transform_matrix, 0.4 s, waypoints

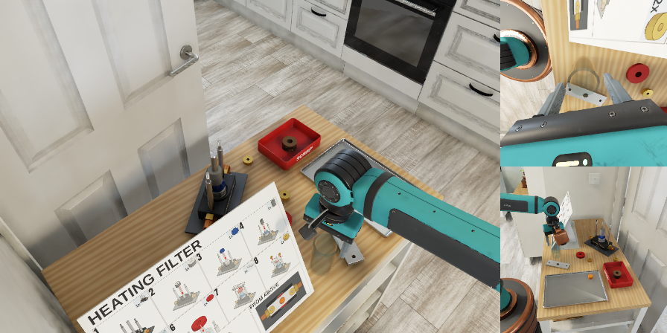R 496 146 105, 0 0 -100, 87 49 0, 72. Camera 154 507 893, 59 -30 -75, -45 -89 0
matrix: -0.491 0.871 -0.004 0.496 0.871 0.491 0.000 0.146 0.002 -0.003 -1.000 0.105; gripper: 0.072

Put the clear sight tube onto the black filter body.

matrix: -0.491 0.871 -0.002 0.497 0.871 0.491 0.000 0.146 0.001 -0.001 -1.000 0.084
